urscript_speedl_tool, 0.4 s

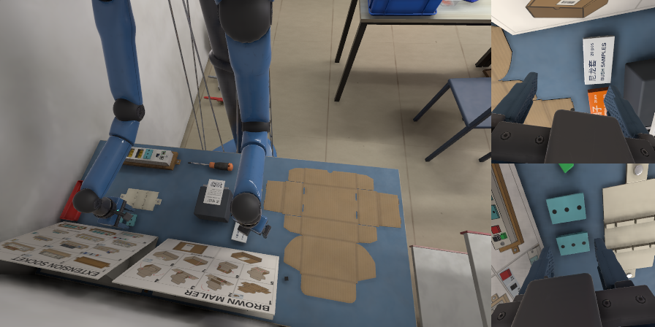R -551 881 223, 0 100 0, 16 0 99, 57. L -60 814 168, 0 100 0, -87 0 50, 94. Base. Camera 921, -9 89 44, 99 10 0

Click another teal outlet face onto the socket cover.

speedl(in_tool([0.001, 0.000, 0.049, 0.00, 0.00, 0.00]), a=5) # right
rq_move(100) # right
speedl(in_tool([0.000, 0.000, 0.000, 0.00, 0.00, 0.00]), a=5) # left
rq_move(0) # left
set_base([0.000, 0.000, 0.000])
